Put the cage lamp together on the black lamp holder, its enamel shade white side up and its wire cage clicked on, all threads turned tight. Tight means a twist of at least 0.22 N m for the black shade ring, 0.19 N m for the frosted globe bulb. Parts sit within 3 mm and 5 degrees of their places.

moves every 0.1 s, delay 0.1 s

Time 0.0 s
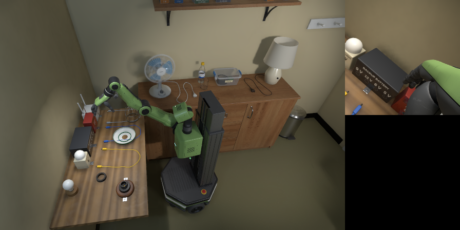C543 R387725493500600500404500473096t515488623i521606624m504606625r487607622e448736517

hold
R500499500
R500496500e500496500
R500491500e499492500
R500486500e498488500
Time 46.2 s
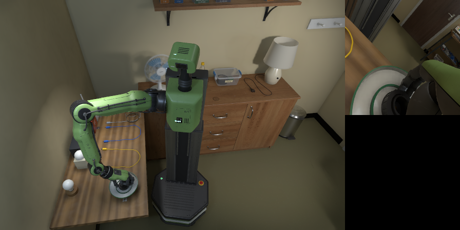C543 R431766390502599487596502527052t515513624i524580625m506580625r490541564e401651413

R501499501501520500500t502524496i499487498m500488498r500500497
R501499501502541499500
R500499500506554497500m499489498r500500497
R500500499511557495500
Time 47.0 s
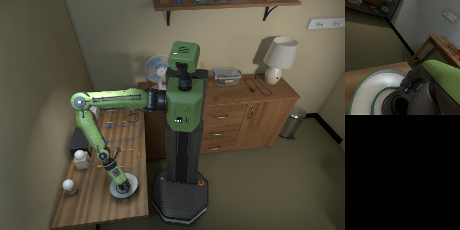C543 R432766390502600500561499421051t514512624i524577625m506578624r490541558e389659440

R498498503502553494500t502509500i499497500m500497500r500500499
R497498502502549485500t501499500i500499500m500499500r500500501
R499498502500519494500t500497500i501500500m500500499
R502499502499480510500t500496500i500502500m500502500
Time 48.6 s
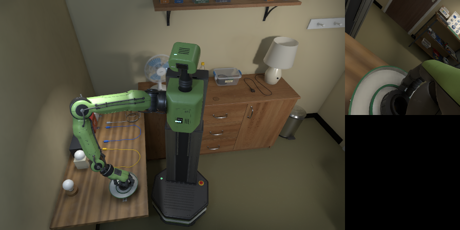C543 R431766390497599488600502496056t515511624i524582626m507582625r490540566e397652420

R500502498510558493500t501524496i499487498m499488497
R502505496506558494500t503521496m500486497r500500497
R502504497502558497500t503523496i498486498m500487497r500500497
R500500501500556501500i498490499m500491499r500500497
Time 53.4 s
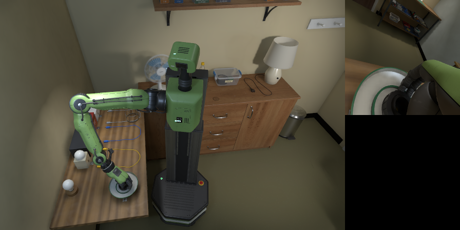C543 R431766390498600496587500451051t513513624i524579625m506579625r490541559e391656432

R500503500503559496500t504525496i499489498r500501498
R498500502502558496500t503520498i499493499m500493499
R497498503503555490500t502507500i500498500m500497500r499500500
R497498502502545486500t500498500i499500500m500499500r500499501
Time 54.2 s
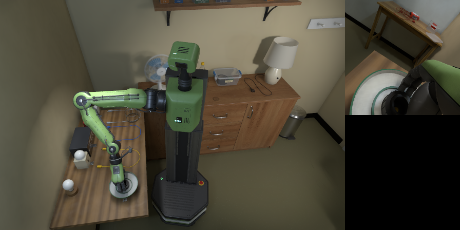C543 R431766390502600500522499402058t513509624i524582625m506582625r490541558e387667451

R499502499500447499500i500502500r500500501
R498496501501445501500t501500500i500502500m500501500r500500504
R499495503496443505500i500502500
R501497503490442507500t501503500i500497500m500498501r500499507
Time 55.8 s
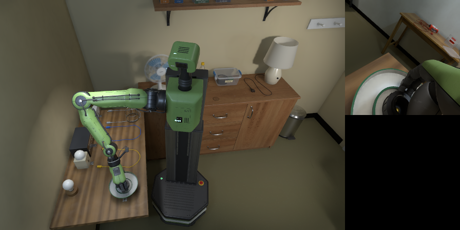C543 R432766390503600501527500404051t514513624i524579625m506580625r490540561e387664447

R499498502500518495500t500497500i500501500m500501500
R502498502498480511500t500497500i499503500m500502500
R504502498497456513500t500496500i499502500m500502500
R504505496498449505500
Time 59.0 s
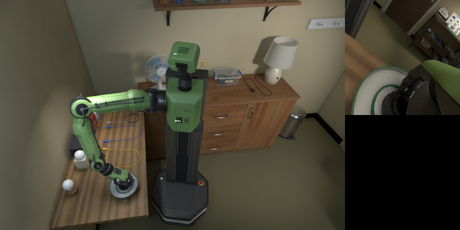C543 R431766390500599486599502514054t515512624i524581625m506581625r490540566e396652421

Rt499508500i500497500m500497500r500500499
Rt500518498i499493499m500492499r500500497
R500500501500500500500t501525496i499488499m500488498
Rt501523496r500500497
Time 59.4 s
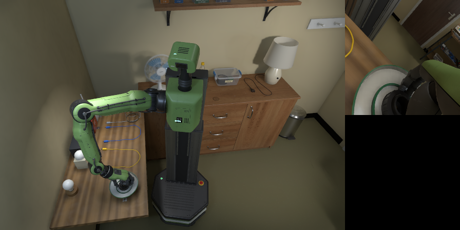C543 R431766390501599485596503527052t515514624i524581625m506581625r490540564e401651414

Rt501524495i499487498m500487497r500500497
R501500501499510500500m500488497
R501500501498529499500r500500497
R501500501501546498500
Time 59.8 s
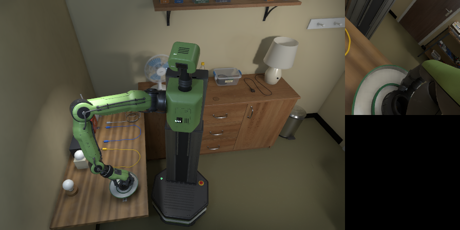C543 R431766390500599484598503518051t515514624i524579625m506580625r490540561e399651415

R501501499507554496500r500501497
R501502497511557494500
R501503497509559492500t505524496r500501498
R500504498506559493500
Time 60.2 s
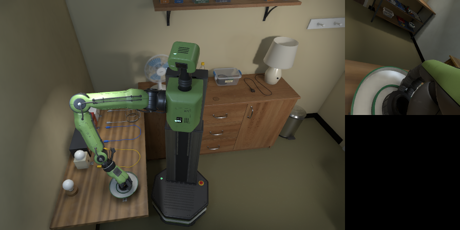C543 R431767390497600496583500445051t513513624i524579625m507579624r490541558e390657434

R499502500504560494500i498491499m499490499r500501498
R498499501504558491500t502514499i499495500m500495500r500501499
R497498502503554486500t500501500i500499500m500499500r500500501
R498497502501532491500t500498500i501500500m501501500
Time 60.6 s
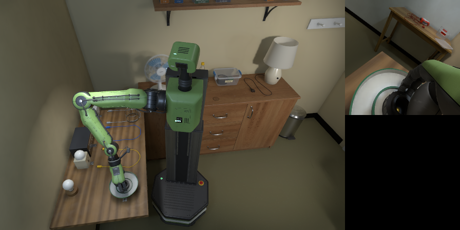C543 R431767390508600501515500401051t514513624i524579625m506580625r490542556e387665449

R501497502499494507500t500497500i500502500m500502500r500499501
R504500499498463515500t500496500i500502500m500502500
R504504497497450508500t500496500i500502500m500502500
R501504498499448500500
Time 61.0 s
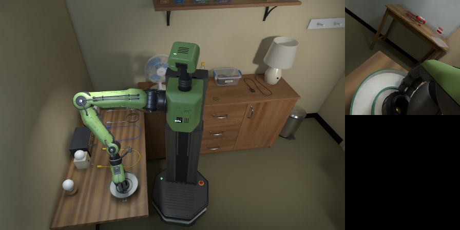C543 R432766390501600500529500404058t514509624i524582625m506583625r490541558e387666450

R498499500500446499500i500502500r500499503
R498495502499444503500i500502500
R500496503493443506500t501500500r500500504
R501498503489443507500t501506500i499495500m500495500r500500506
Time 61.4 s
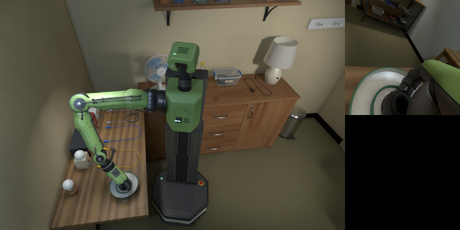C543 R431766390499600498588500452062t514507624i524584625m506584625r490540560e390657435

R500501503489443505500
R499503502492456503500t501506500
R500502500496495501500t500505500i500501500m500501500
R500501500500533499500t500507500i500497500m500498500
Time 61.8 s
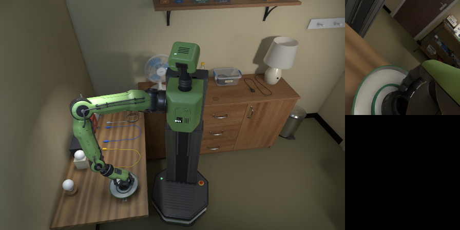C543 R431766390500599484598503518054t516511624i524581625m506581625r490540566e398652418

R500500501507553496500t500516498i499492499m500493499r500500497
R500501500511557493500t502523496i499487498m500488497
R501503496509559492500i499486498m500486497r500500497
R501504496506560493500t504519497r500500497
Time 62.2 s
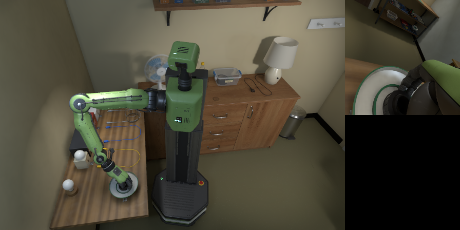C543 R431767390497600495586500449051t514515624i524580625m506581625r490540563e391657434

R500502499504560494500t503523497i498490499m499490498
R498499501504559492500t502516498i499495499m500494499
R497498502504555487500t501503500i500499500m500498500r500500501
R497497502501540488500t500498500i501500500m501500500r500500502
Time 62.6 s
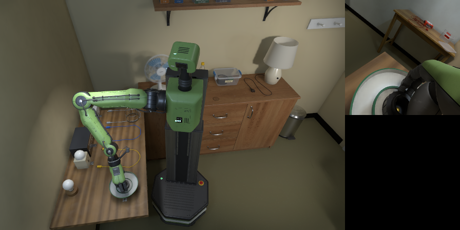C543 R431767390506600501519500402051t514513624i524580625m506580625r490540561e387665448

R501497501499503503500t500497500i500501500m500501500
R504498500498468515500t500496500i500502500m500502500
R505503497497451511500i499502500m500502500
R502504497498448502500
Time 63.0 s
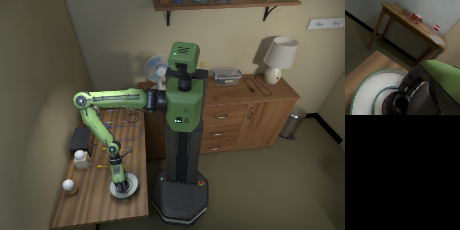C543 R432766390501600500526500403057t514510624i524582625m506583625r490540562e387666450

R498501500500446499500i500502500
R497496502500444501500
R499495502495443505500i500501500r500500501
R501497502489443507500t501506500i500496500m500496500r500500504
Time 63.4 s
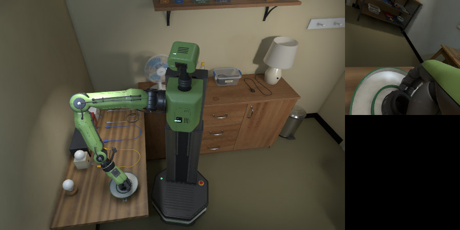C543 R431766390500600499586499449061t514508624i524584625m507584625r490540562e390658436

R501501503488443506500i499495500m500495500
R500503503491450504500t501506500i500495500
R500502501495487501500t500505500i499500500m500501500
R501501500499527499500t500508500i500497500m500497500r500500499
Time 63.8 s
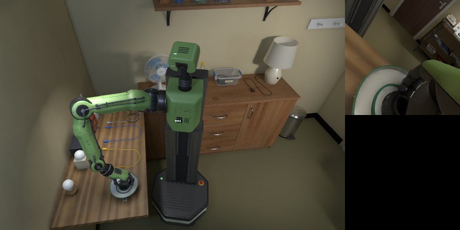C543 R431766390500599483598503519053t516512624i524581625m507581625r490540566e398652419

R500500500506551496500t500518498i499493499m499493499r500500497
R500500500511557494500t502524496i499488499m499488498
R501503498510559492500t504522496i499487498r500500497
R502504497507559492500t505521496i499485498m500486497r500500497
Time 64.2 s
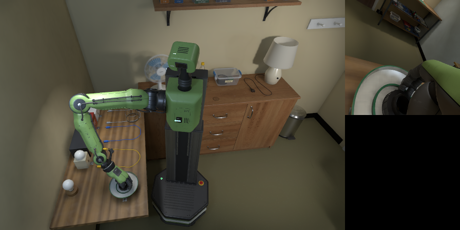C543 R431767390497600495588500452051t513515624i524581625m506581625r490540564e391656433

R501502499505560493500t505524496i499487499m500489498
R499500501504560493500t504519498i499492500m500493499
R498498502503556489500t502507500i499498500m500498500r500500501
R498497502502546487500t500499500i500501499m500501500
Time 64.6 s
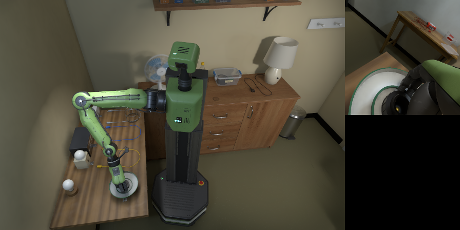C543 R431767390505600501523500403051t513513624i524580626m506580625r490540561e387665448

R501496502499511499500t500498500i500502499m500502500
R504497501498474513500t500497500i500503500m500503500r500500501
R505502498497453512500t500496500i500502500
R502505497499449503500i500502500m500501500
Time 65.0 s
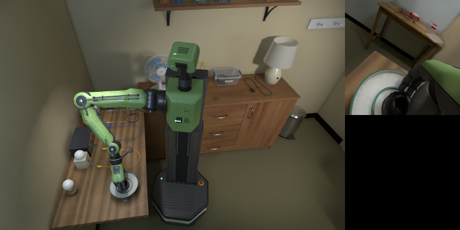C543 R432766390502600500522499402057t512511624i524583625m505583625r490540563e387667451

R499502498500447499500t501498500r500500501
R497496501500444501500t501500500
R499495503496443505500r500500501
R501497503490443507500t502503500i499497500m501498500r500500503
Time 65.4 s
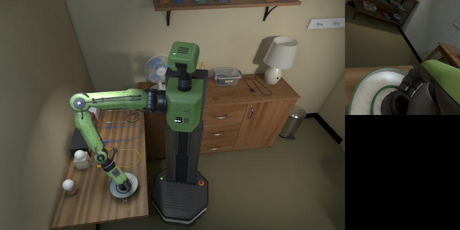C543 R431766390500600499584500446061t513508624i524585625m505584625r490540564e389658437

R501500503488443505500t502506500i499494500m501495500
R499503502490445503500
R499503500495462502500t501505500i500495500m500499500
R500502499498483501500t500502500i500499500m500498500
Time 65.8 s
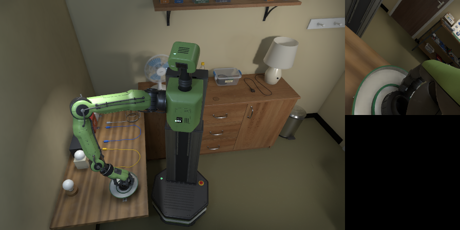C543 R431766390501599484598503521054t515512624i523581625m506581625r490540566e397652419

Rt500512499i500495500m500494499r500500498
Rt500521497i499490499m500491498r500500497
R500500501500501500500t501524496i499488499m500489498
R500501501500512500500t502524496i499487498m500488497r500500497
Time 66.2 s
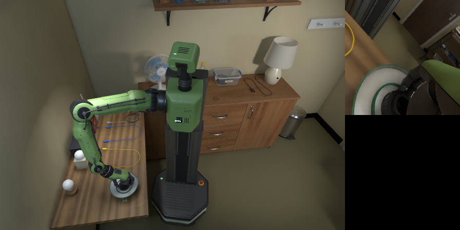C543 R431766390501599483596503528051t514514624i524581625m506581625r490540564e400651415

R499501501500526500500r500500497
R500501501501534499500
R500501500501537498500r500500497
R501501499505543496500
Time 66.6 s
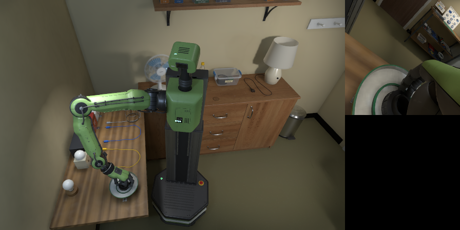C543 R431767390496599484600502493051t512514624i524580625m506580625r490540561e395653424

R500502498510550494500t505524496r500501497
R500503498510555492500
R500504499507557492500
R499502500505558491500t506524496m500489498r500501498
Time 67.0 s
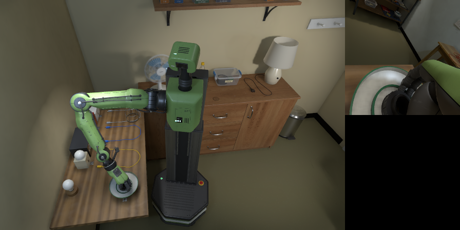C543 R431767390498600498572500430051t513513624i524579625m506579624r490541558e389659438

R498500501504557490500t505521497i499491499m500491499
R498499502503552488500t502509500i499496500m500496500r500500499
R499498502501543487500t499499500i500499500m500500499r500499501
R501497502499516497500t499498500i500501500m500501500
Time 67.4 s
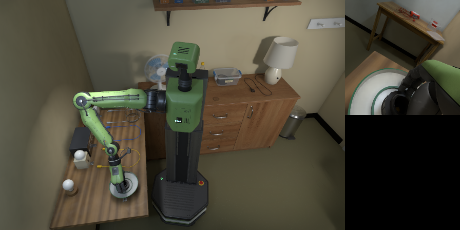C543 R431767390512599501504500400052t513513624i524580625m506580625r490542556e387667450

R503496501499485510500t500497500i500502500m500502500
R505498500497461518500t500496500i500502500m500502500
R505502499495450518500
R502504499497455510500t501498500i500502500r500500501
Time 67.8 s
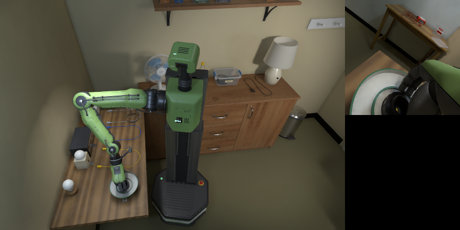C543 R432766390498600499530499405058t512510624i524583625m506583625r490541557e387666450

R500504499502465500500r500500504
R498500498506471493500t502500500r500499505
R497497499507472492500
R499495502501464498500m500501501r500500503
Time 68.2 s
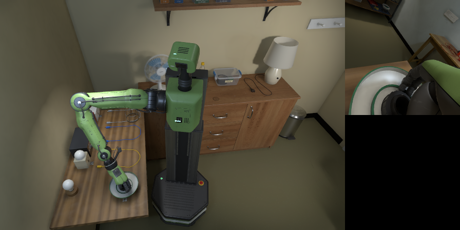C543 R431767389500600500573500431060t513509624i524584625m506584624r490540561e389660440

R501496504492454504500t501503500i500497500m500498501r500500504
R501500504485451507500t501505500i500495500m500495501
R500504503483456507500t501505500i500495500
R501504502490483504500t501505500i500495500m500495500
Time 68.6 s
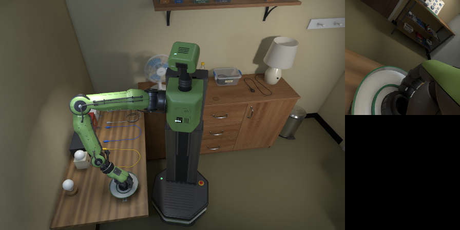C543 R431766390497599486599501487055t515512624i524581625m506581626r490540566e393654428

R501502500501516500500t500507500i500497500m500497499
R500500499509541496500t501516498i499494499m500494498r500500497
R499501498512551493500t502525496i499490499m500490497
R500502498510555492500i499489499r500500497
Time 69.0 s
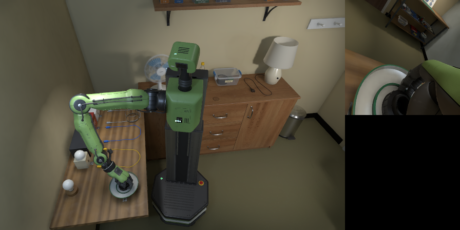C543 R431767390495599490593501462052t513514624i524580625m506581625r490540564e391656432

R500503498506557492500t503524496i499487498m500487497r500500497
R500501500504557492500m500488498
R499499501504556490500t503521497i499490499m500491499r500500498
R498498501504550488500t502509500i499496500m500496500r500500501
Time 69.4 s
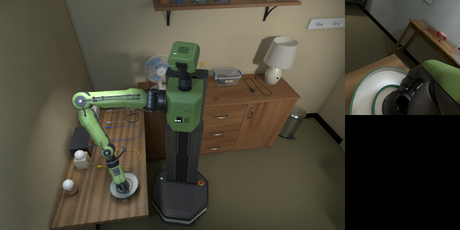C543 R431767390503600501537500407050t512514624i524579625m506580625r490540561e387664446

R498497502502542487500t501499500i500501500m500500499
R500496501499515497500t501498500i500502500m500501500
R503496501498484511500t501497500i500503500m500502500
R505498500497460519500t500496500i500503500m500502500
